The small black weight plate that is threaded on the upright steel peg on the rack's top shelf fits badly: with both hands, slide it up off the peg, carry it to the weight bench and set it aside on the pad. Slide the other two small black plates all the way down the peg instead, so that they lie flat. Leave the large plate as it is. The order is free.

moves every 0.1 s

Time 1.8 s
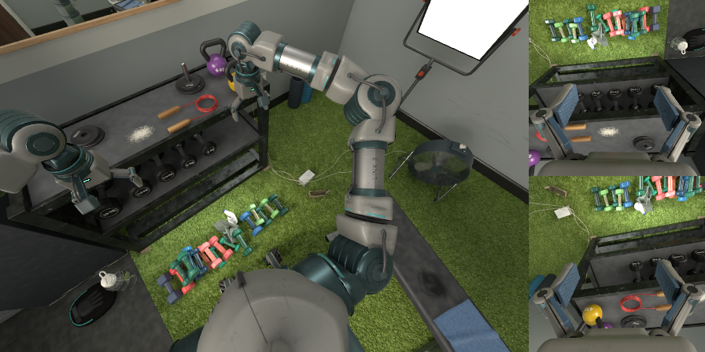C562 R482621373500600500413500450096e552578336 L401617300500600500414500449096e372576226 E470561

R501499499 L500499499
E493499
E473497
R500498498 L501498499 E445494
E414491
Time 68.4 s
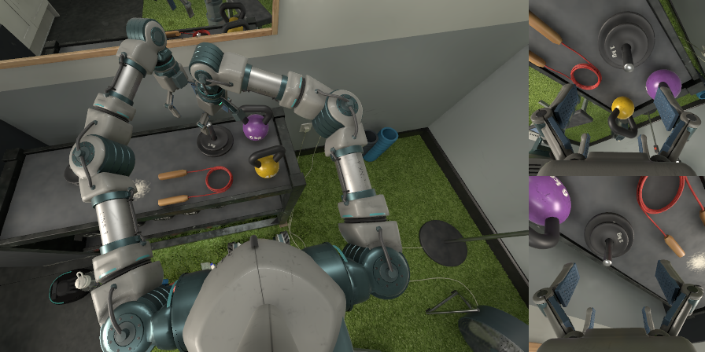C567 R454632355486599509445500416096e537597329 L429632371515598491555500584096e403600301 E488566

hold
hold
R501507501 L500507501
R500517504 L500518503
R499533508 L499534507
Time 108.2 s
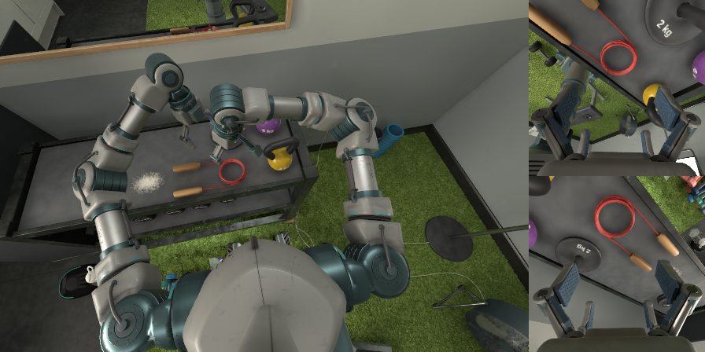C567 R465636331484598511444500417096e550605332 L444636344517598489557500582096e390619295 E488566

B500509500
B500508500
B500507501
B500506501
B500506500
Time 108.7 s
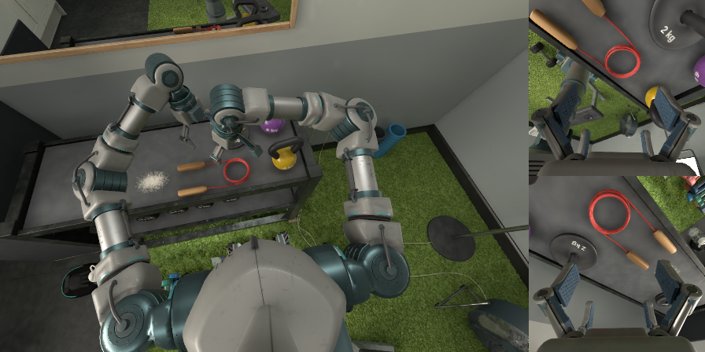C567 R465636331484598511444500417096e550605332 L444636344517598489557500583096e390619295 E488566

B500504500
B500503500
hold
hold
hold
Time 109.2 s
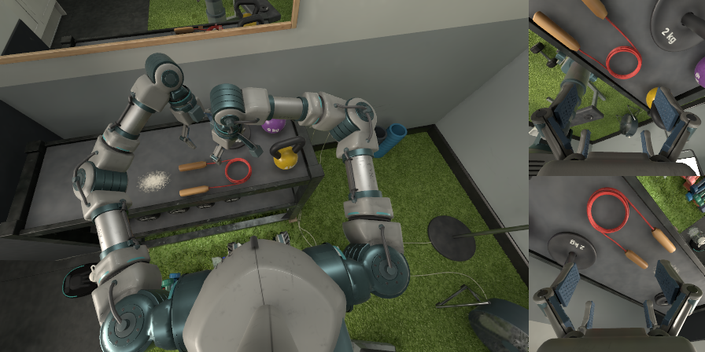C567 R465636331484598511444500417096e550605332 L444636344517598489557500583096e390619295 E488566

B500501500
hold
B500501500
B500502500
hold
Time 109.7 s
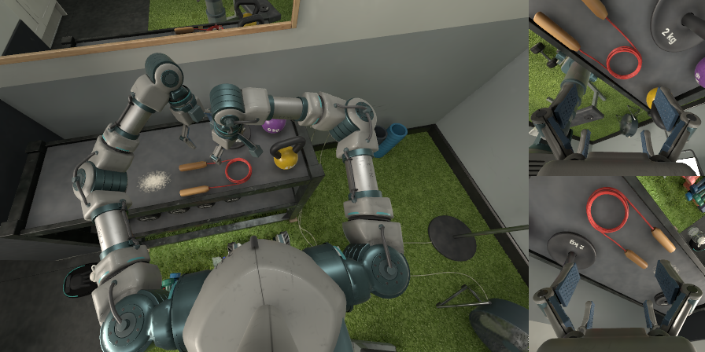C567 R465636331484598511444500417096e549605332 L443636344516598489557500583096e389619295 E488566

B500503500
B500503500
B500503500
B500503500
B500504500
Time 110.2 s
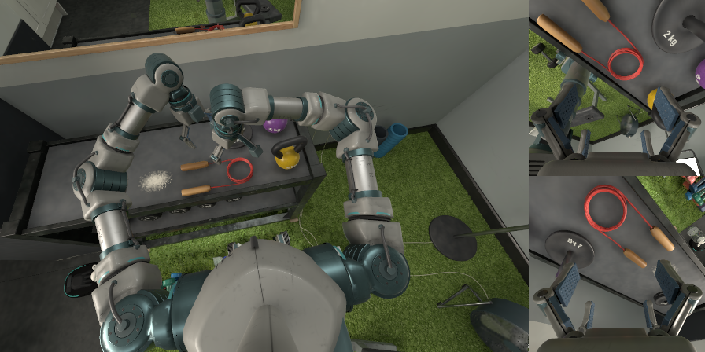C567 R465636331484598511444500417096e549605332 L443636344516598489557500583096e389619295 E488566

B500504500
B500504500
B500504500
B500505500
B500505500
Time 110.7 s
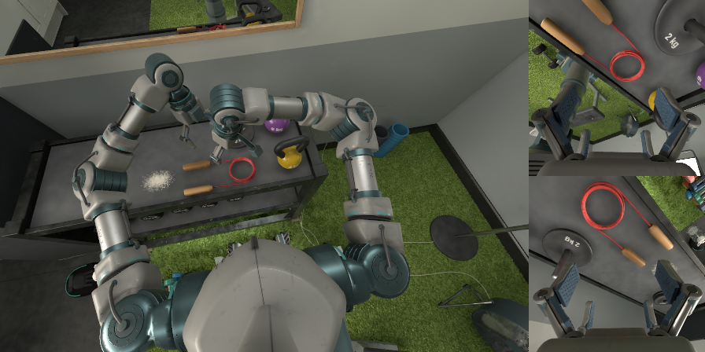C567 R465636331484598511444500417096e549605332 L443636344516598489557500583096e389619295 E488566

B500505500
B500505500
B500505500
B500505500
B500505501
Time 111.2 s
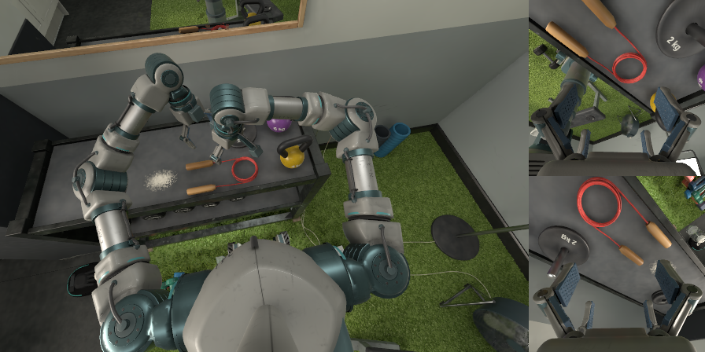C567 R465636331484598511444500417096e550605332 L444636344516598489557500583096e390619295 E488566

B500506501
B500506500
B500506500
B500505500
B500505500
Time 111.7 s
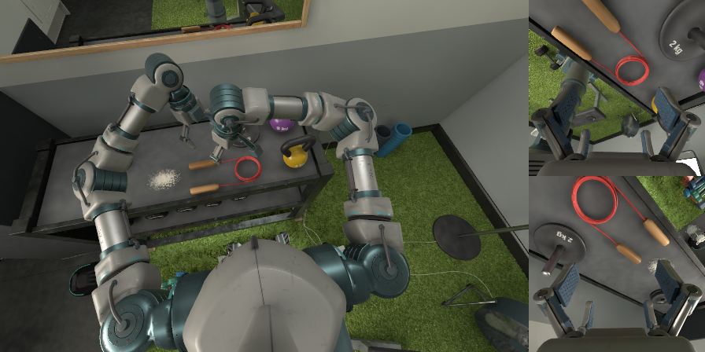C567 R465636331484598511444500417096e550605332 L444636344517598489557500582096e390619295 E488566

B500505500
B500505500
B500505500
B500505500
B500505500
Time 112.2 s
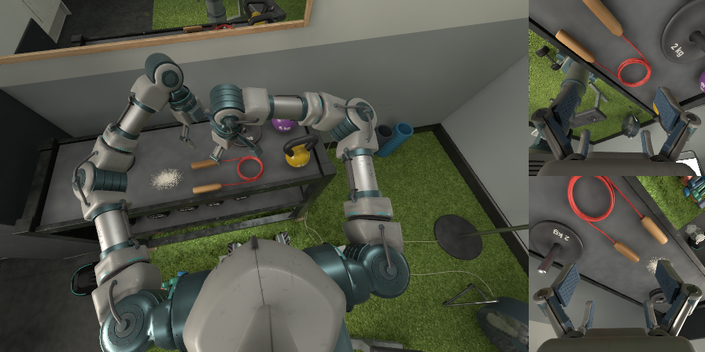C567 R465636331484598511444500417096e550605332 L444636344516598489557500583096e389619295 E488566

B500505500
B500505500
B500504500
B500503500
B500503500
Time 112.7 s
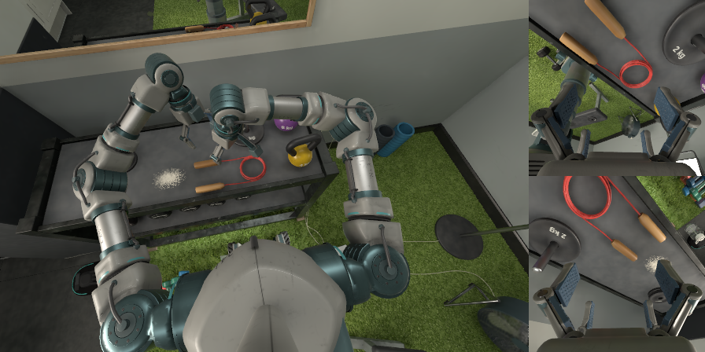C567 R465636331484598511444500417096e550605332 L444636344517598489557500582096e390619295 E488566

B500504500
hold
B500503500
hold
B500502500
